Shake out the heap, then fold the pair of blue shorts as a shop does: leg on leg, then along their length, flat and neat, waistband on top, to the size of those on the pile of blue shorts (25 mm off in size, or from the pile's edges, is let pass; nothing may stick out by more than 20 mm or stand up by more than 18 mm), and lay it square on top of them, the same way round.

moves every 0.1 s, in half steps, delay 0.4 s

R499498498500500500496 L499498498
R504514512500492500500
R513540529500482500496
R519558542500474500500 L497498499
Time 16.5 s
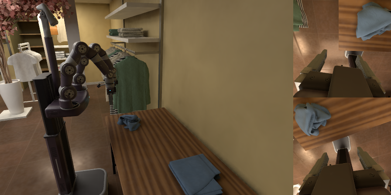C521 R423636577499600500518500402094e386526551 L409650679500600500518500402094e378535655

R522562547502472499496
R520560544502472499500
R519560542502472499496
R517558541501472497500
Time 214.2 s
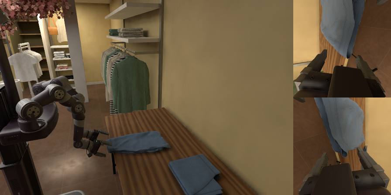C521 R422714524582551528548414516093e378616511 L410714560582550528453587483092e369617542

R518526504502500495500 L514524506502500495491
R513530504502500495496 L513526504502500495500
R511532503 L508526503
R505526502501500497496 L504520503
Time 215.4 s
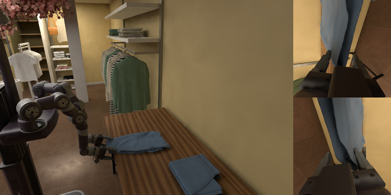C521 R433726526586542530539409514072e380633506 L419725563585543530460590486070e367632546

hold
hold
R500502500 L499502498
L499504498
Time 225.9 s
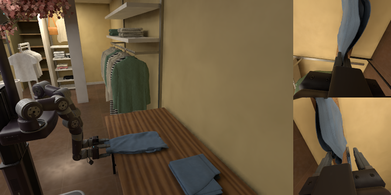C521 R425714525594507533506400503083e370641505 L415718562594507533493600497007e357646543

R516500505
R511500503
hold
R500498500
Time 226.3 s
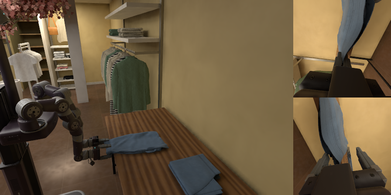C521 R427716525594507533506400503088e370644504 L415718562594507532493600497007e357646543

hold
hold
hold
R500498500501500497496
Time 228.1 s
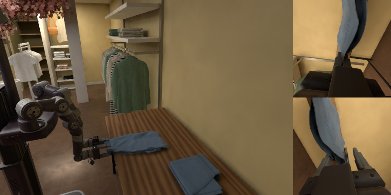C521 R427713525594502533502400500068e370643504 L415718562594507532493600497007e357646543

R500498500500500500496
R498498501500500500496
R497498499500500500496
R499498498500500500496
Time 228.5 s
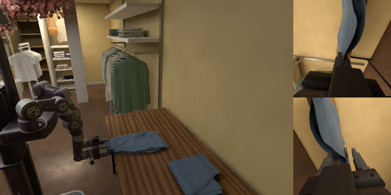C521 R426713525594502533502400501060e370643504 L415718562594507532493600497007e357646543

hold
hold
hold
R504500503500500500508
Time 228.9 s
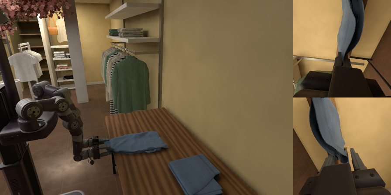C521 R426713525594502533502400501052e370643504 L415718562594507532493600497007e357646543

R507502505499502503504
R512504505
R512502505497500504496
R508504503498500505500
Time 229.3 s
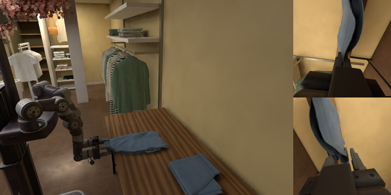C521 R427713525594502533502400501051e370643504 L415718562594507532493600497007e357646543

R503506501498500505496
R500508500
R497508499500500500496
R495508498
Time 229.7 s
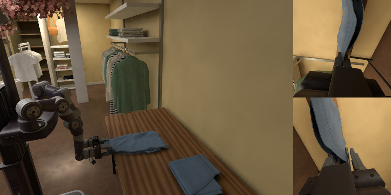C521 R429714526595505532505400502050e372643504 L415718562594507532493600497007e357646543

R495508498500500500496
R495508498
R495506498500500500496
R497504499
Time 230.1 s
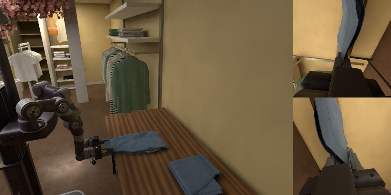C521 R429716526594506532506400502042e372643504 L415718562594507532493600497007e357646543

R499502498500500500496
hold
R497498499500500500496
hold
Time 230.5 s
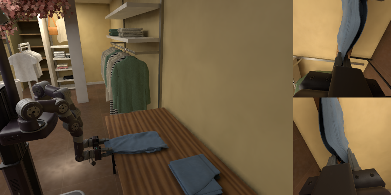C521 R429718526594507532506400502034e371646504 L415718562594507532493600497007e357646543

R498498501500500500496
hold
R500498500500500500496
R499498498
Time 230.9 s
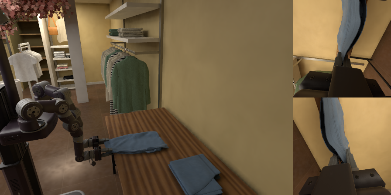C521 R429718526594507532506400502026e371646503 L415718562594507533493600497007e357646543

R499498498500500500496
hold
R497498499500500500496
hold
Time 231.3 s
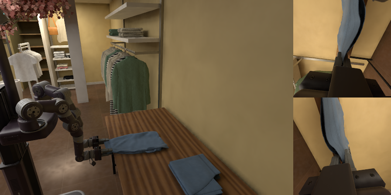C521 R429718526594507532506400502019e371646504 L415718562594507532493600497007e357646543

R498498501500500500497
hold
R500498500500500500497
hold
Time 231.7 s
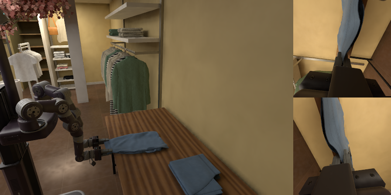C521 R429718526594507532507400502012e371646504 L415718562594507532493600497007e357646543

hold
hold
R496492500498498513500 L497492499496500513500
R493484499491498525500 L496484497491500527500
R495478498490498532500 L496478497490502532500
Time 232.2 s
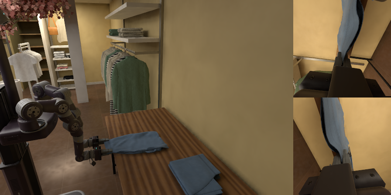C521 R429718526594507532507400502009e371645504 L415718562594507532493600497007e357646543

R494476497490498532500 L495476498490502532500
R494474497490498532500 L496474500488502533500
R494472497489498535500 L495470498488502533500
R495468498489496535500 L495468498488502533500
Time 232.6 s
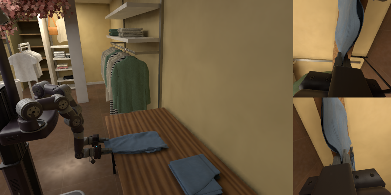C521 R428716526593519532518402507009e373639506 L415716561593520532481598493007e361638542

R495464498491496534500 L495466498488502533500
R496462500492496533500 L496462497485504532500
R496458500493494535500 L496458497485504532500
R496456500493494535500 L496456497485504532500
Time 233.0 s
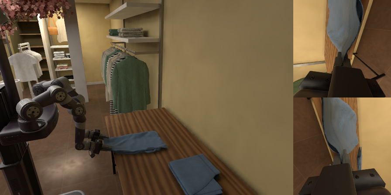C521 R427711526584544532542410514008e379619509 L414710561586544527458590486007e368619544

R496454500493494535500 L496454497485504532500
R496452502493494535500 L497452499484504533500
R497452499492494533500 L497452499484504533500
R497450499492496533500 L496450497484502531500
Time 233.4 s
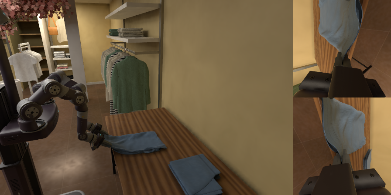C521 R426702526567567531564426521008e387594507 L413702561572567519436574478007e372594549

R497450499492498531500 L496450497486502530500
R497450499491500530500 L497448499491502530500
R497450499489502526500 L497448499492500529500
R499450498488502524500 L496450500494498528500
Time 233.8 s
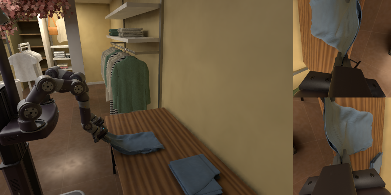C521 R425693526550581530577442527008e389580503 L413693560557581510423557473007e372580554

R499450498486502521500 L496452502497498524500
R501452497487502518500e495478494 L496452502497498524500e496458502
R498452501489502517500e492484493 L496452500498498522500e498462501
R497454499489502517500 L496456500499498519500
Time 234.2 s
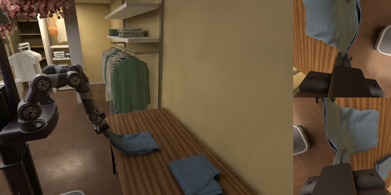C521 R425683525533592523587461530008e388566499 L412683560540592503413539470007e369565556

R498458496489500514500 L496458502499500519500
R500462496490500512500 L498462501499500516500
R498466496492502511500 L498466501500500513500
R498468496492502511500 L498468501499500512500
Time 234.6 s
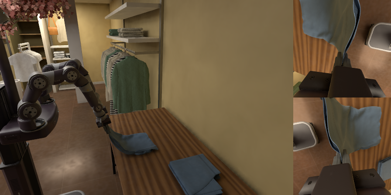C521 R425672525519597514592478532008e386556496 L412672561523597502408522468007e366555556

R500470496493500508500 L498470501499500512500
R500472496492500506500 L498472501501498511500
R500476496494500505500 L496476500502498508500
R498484496 L496484500500500504500
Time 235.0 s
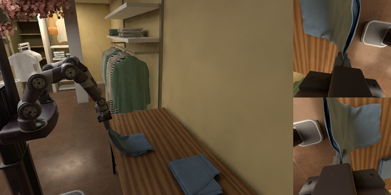C521 R425666525511599508594486532008e385553496 L412666561514599502406513468007e365552556

hold
L498498501
hold
R497498499
